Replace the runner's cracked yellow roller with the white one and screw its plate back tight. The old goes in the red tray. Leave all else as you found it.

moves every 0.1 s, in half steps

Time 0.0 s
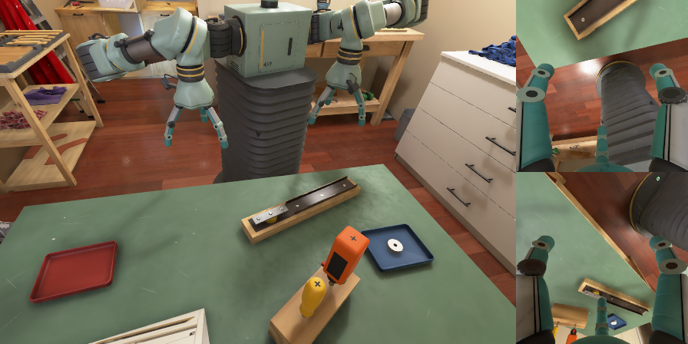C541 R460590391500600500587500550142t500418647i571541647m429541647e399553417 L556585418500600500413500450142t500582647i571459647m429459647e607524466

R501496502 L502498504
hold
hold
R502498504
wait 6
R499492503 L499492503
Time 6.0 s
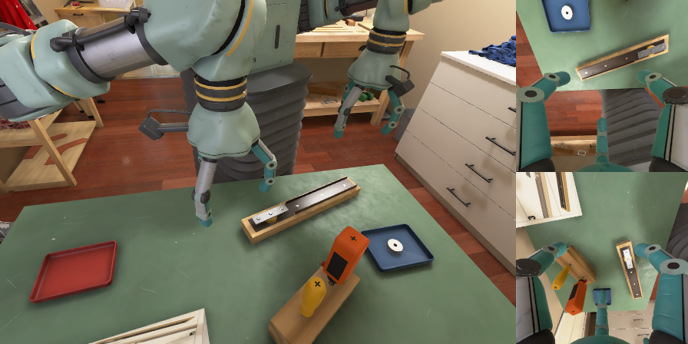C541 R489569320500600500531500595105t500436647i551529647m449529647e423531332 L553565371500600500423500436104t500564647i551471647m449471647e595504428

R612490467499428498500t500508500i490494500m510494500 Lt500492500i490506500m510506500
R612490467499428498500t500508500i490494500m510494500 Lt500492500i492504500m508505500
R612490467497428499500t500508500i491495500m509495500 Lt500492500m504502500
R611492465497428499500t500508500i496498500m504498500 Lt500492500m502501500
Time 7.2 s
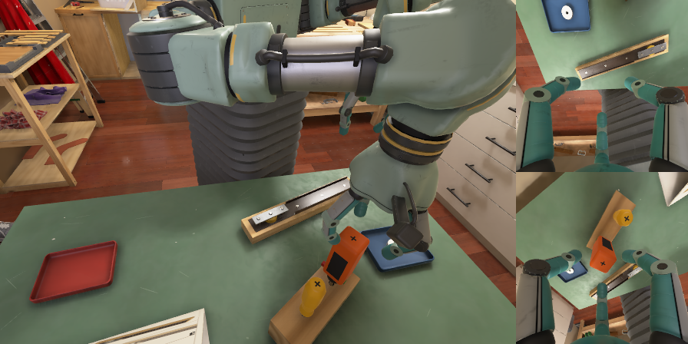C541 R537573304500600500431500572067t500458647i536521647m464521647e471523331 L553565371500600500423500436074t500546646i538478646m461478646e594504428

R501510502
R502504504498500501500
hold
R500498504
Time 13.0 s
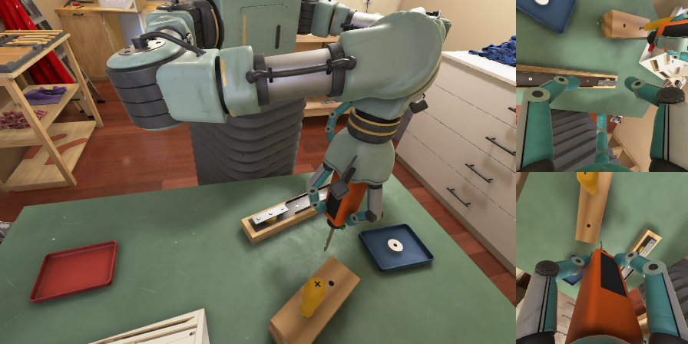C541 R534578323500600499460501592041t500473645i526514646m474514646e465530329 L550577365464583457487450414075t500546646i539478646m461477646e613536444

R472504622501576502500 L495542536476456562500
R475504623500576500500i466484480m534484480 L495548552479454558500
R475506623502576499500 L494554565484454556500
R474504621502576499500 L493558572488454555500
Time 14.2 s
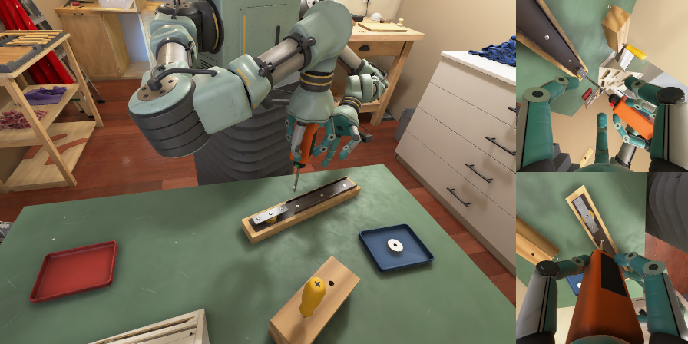C541 R524581365500600500550500587041t500473645i526514646m474514646e467542330 L545595381454542422564455438075t500546646i539478646m461477646e608587485

hold
hold
hold
R496498500 L496498500
R496500500
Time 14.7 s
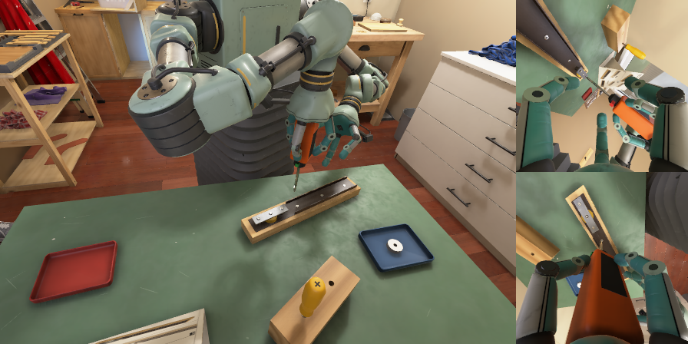C541 R524581365500600500550500587041t500473645i526514646m474514646e467541330 L545595381454542422564455438075t500546646i539478646m461477646e608587485

L496498500
hold
Ri465485480m535484480
hold
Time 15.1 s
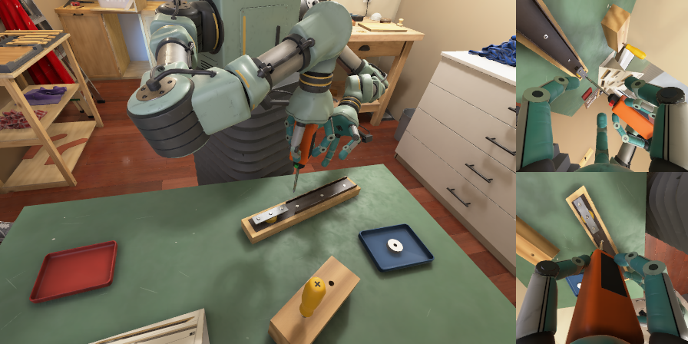C541 R524581365500600500550500587041t500473645i526514646m474514646e467542330 L545595381454542422564455438075t500546646i539478646m461477646e607587484

hold
L489496485
L480496467499498498500
L473496455
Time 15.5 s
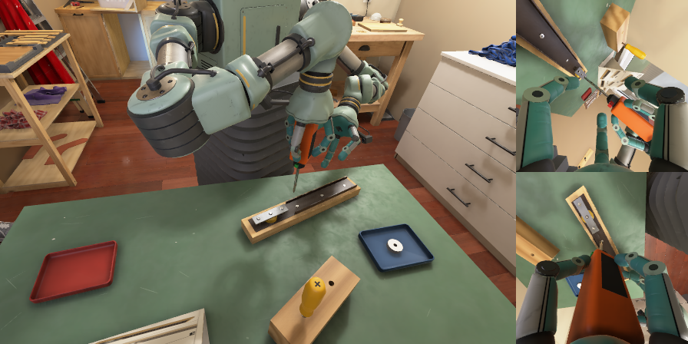C541 R524581365500600500550500587041t500473645i525515646m474514646e467542330 L544594378454542422564455438075t500546646i539478646m461477646e607588481

L471498456
L476496462
L479496470
L486496482500500500500
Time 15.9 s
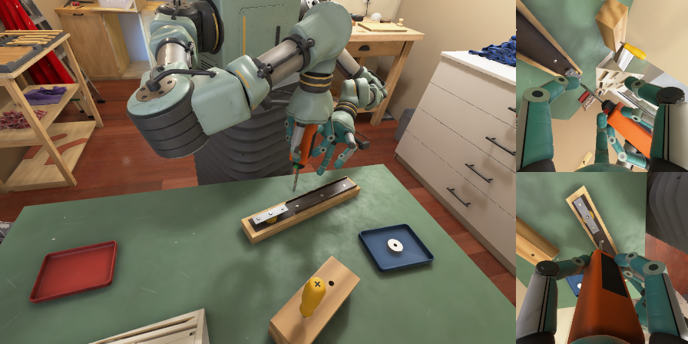C541 R524581365500600500550500587041t500473645i525515646m474514646e467542330 L539594371455542421564454439074t500546646i539478646m462477646e603591472

hold
hold
Rt500522490m536485479
Lm499500500
L500498506
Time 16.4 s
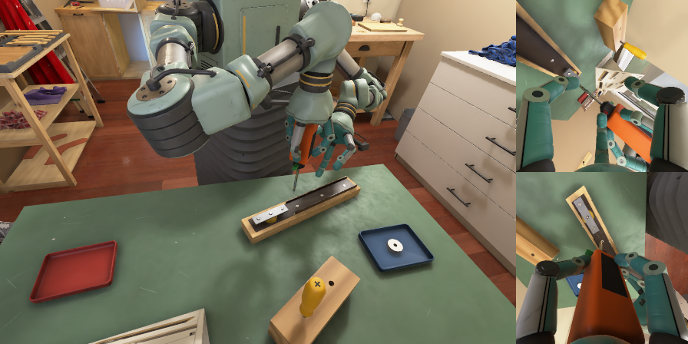C541 R524581365500600500550500587041t500474645i526515646m474515646e467542330 L538594369455542421564455439075t500546646i539478646m461477646e602591471

L511498521
L523498540
L534500557502500499500
R496494502 L536502563507502495500e532464563
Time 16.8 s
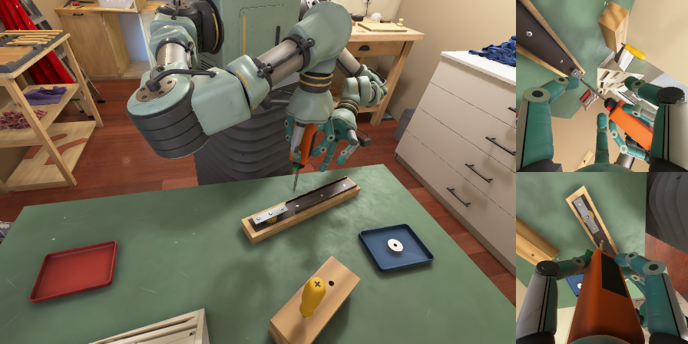C541 R524581365500600500550500587041t500474645i526515646m474515646e467542330 L543595376455543422564455438075t500546646i539478646m460477646e605590478

R484494493500492500500 L533508543516504487500e536450524
R467492483501480502500 L525516518528506480500e535438475
R443490467501464502500 L519524492539508473500e531432427
R425486455503454501500 L516528481547508468500
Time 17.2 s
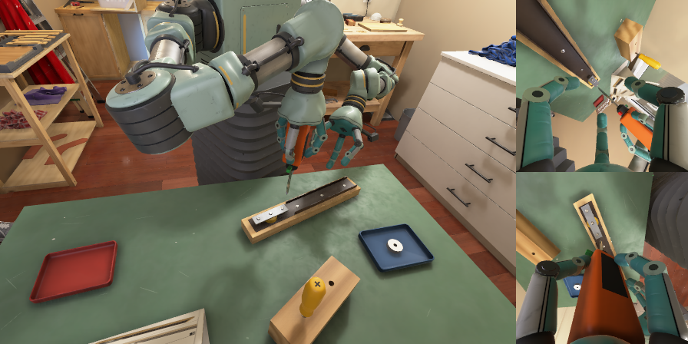C541 R518581361499600500537500593041t500474645i526515646m474515646e461540329 L548599380459561432556459428075t500546646i539478646m460477646e611580477

R412484449502448499500 L514528475551510466500
R413486451502448499500 L514530477551510466500
R426500461500456500500 L513534479546510470500
R447516472501466502500 L513540484541510474500
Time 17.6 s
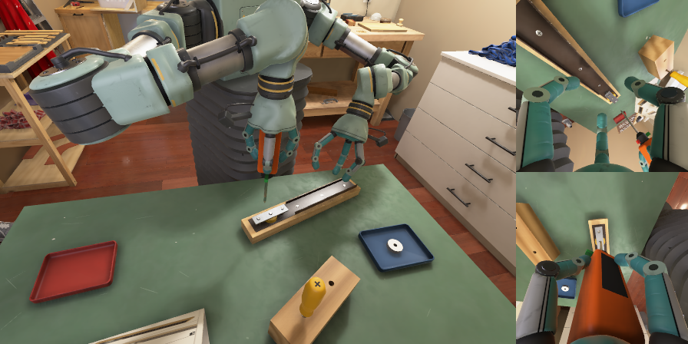C541 R503580353500600501508499600041t500474645i526515646m474515646e441536328 L551606376470585457545473415075t500546646i539478646m460477646e612567458

R471528486501480502500 L509546490527508482500
R487528495 L507544495515504489500
R498520501 L503530501
R502512504 L502512504
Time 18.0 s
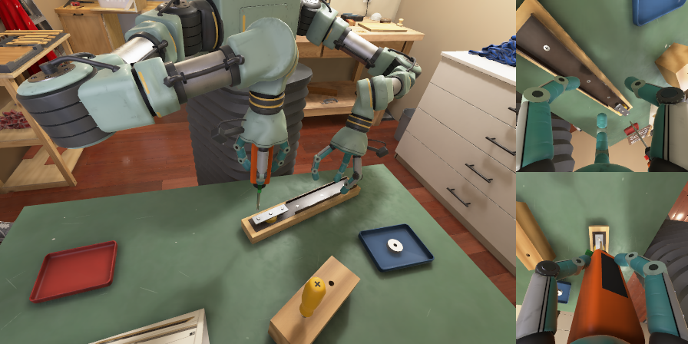C541 R501585351499600502502498600041t500474645i526515646m474515646e436538329 L552613375475591467541479411075t500546646i539478646m460477646e610565450

R502504504
R500502504
Rt500521491i464485479m536485478
R499498503
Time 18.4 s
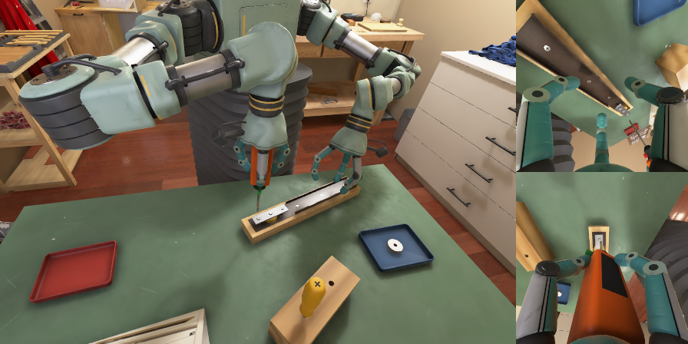C541 R501587351499600502502498600041t500474645i526515646m474515646e436539329 L552614375475591466541479411075t500546646i539478646m460477646e610565450

hold
hold
Ri465485480m536485479
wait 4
R502494504 L502496504
hold
hold
hold
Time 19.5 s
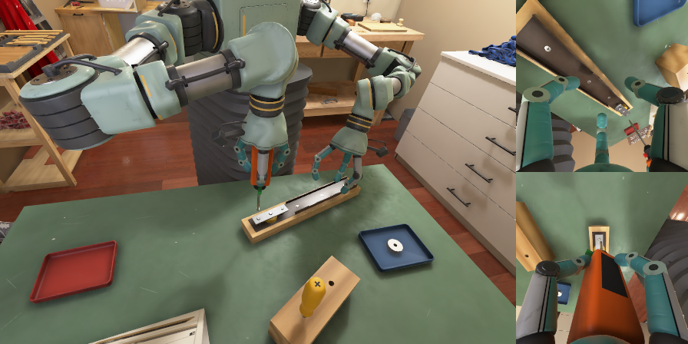C541 R501586351499600502502498600041t500474645i526515646m474515646e436539329 L552613375475591466541479411075t500546646i539478646m460477646e610565450

L500510500
R502496504 L499524498
R502506499499500498500 L499538498
R505516496 L500540500
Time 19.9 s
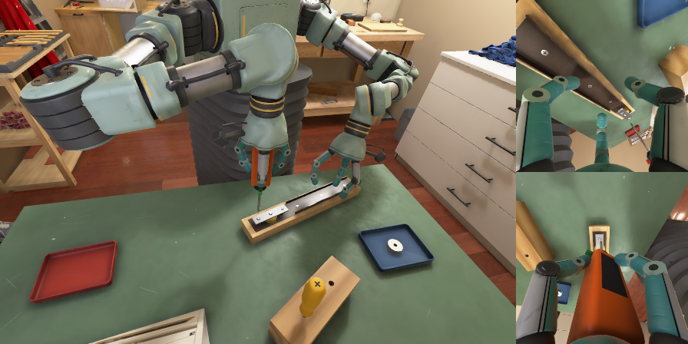C541 R501587351499600502502498600041t500474645i526515646m474515646e436539329 L552618374475591466541479411075t500546646i539478646m460477646e609567451

R502524495 L501536502500500500500
R502524499 L499526503
R501522502 L499514503
R499520503t500520491m537485478 Li502499501
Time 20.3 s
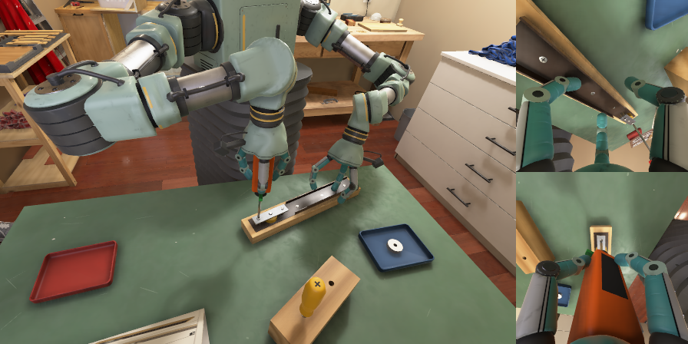C541 R502591350500600501502499600041t500474645i526515646m474515646e436542329 L552622374475591467541479411074t500546646i537479645m460477646e608570451

R499518503i465486480m536486479 L499504503
Li504497502
Rt500522489i467481481m532480480 L500504500i504496502
Li505495502
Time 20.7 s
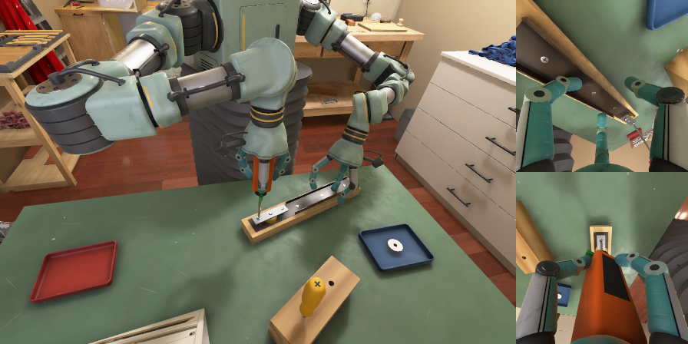C541 R502591350500600501502499600041t500475644i526516645m474515646e436542329 L552622375475591467541479411073t500546646i537479646m460477646e608570451

Li506495502
Li507495502
Li508495502
Li508494502
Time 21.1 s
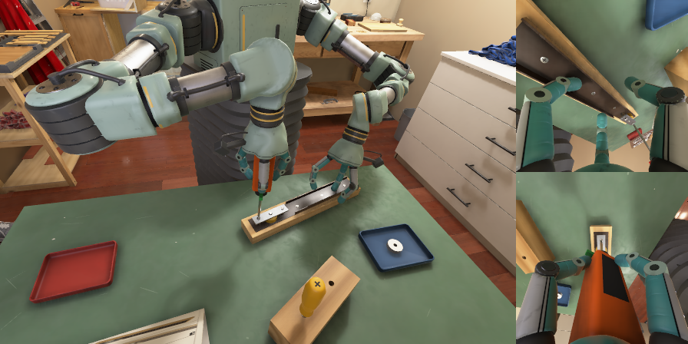C541 R502591350500600501502499600041t500475644i525515645m474515646e436542329 L552622375475591467541479411073t500546646i537479646m460477646e608570451

Li509494502
Li509493502
Li510493502
hold
